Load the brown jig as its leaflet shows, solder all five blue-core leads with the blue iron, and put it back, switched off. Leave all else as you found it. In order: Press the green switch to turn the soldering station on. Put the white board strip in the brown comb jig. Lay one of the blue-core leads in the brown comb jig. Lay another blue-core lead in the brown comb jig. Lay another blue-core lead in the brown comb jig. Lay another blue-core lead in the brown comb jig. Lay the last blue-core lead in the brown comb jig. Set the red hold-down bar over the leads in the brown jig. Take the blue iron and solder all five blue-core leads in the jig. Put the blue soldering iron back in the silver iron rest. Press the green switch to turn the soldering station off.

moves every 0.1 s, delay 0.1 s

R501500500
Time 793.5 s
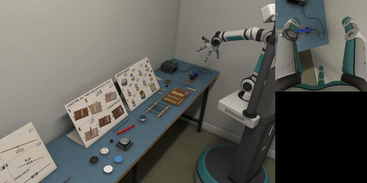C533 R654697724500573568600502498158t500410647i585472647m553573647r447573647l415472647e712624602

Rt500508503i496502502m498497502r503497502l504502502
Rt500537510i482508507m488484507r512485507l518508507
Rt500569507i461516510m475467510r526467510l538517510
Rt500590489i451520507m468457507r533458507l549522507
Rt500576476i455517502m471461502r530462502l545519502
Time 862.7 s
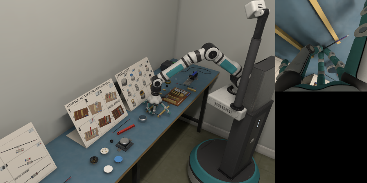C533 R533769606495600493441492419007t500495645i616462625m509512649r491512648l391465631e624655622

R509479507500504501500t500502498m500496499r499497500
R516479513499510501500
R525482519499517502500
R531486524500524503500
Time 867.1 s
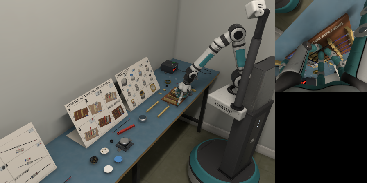C533 R590767654480596517422474557015t500488645i616462625m511513647r490514648l391465631e666627635

R503489499m499503500
R504481498t500498501m500502500
R505474497t500497501m500500499
R505468497t500497501
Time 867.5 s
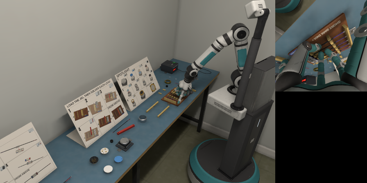C533 R591759653480596517422474556017t500487646i616462625m511516647r490513647l391465631e673625634

R504468498t500498501
R503480499t500498501
R501493500
Rt500499500
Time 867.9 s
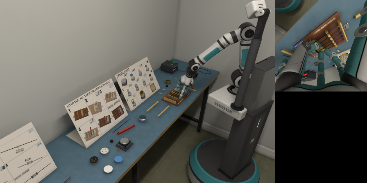C533 R592751652480596517422474557018t500484647i616462625m510515646r490513647l391465631e681624633

hold
hold
hold
R501500501
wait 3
Rt500496502m502503502r498503502
Rt500479506i499501501m512517506r488517506l498499499
Rt500460507i498501503m524532507r474536507l499500500
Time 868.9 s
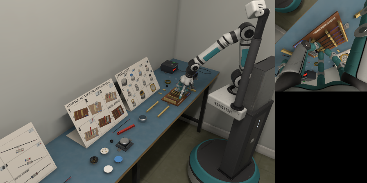C533 R592751652480596517422474557023t500481648i616462625m512517648r489515648l391465631e681624633

Rt500446502i497501503m534546501r466547501l501500501
Rt500450495i497501503m532543494r468544494l500500501
Rt500466492
Rt500482494l498499499
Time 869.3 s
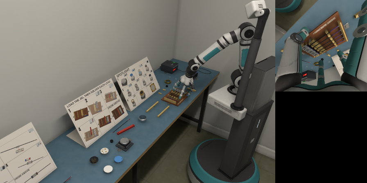C533 R592751652480596517422474557143t500421651i613463628m547564650r453564651l389464630e681624633

Rl499499499
hold
B499501500
Rt500501500l498500498 B498505500
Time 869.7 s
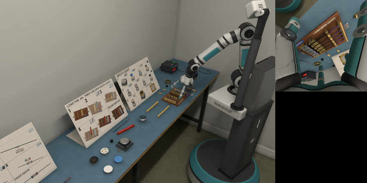C533 R592751652480596517422474557158t500409646i613463629m553573647r447573647l389463631e681624633

B495512500
B491520500
B488528499
R501499499 B486534499
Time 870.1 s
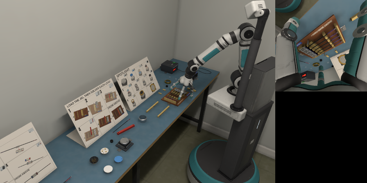C533 R589751646480596517422474557158t500410646i613463629m553573646r447573647l389464631e677624625

B484539499
B482544499
B480547499
B480548500
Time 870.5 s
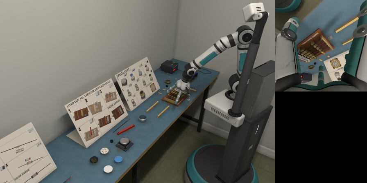C533 R579751630480596517422474557158t500410646i613463629m553573646r447573647l389464631e667624608

B480548500
B480547499
B481545499
B482542499
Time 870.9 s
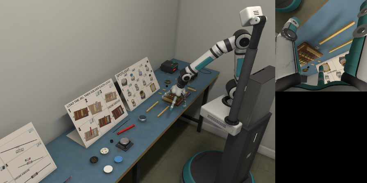C533 R568751610480596518422474557158t500410646i613463629m553573646r447573647l389464631e656624588

B484538499
B486532499
B489526500
B493519500
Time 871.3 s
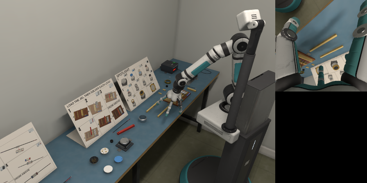C533 R560751595480596518422474557158t500410646i613463629m553573646r447573647l389464631e648624574

B496511500
hold
hold
hold
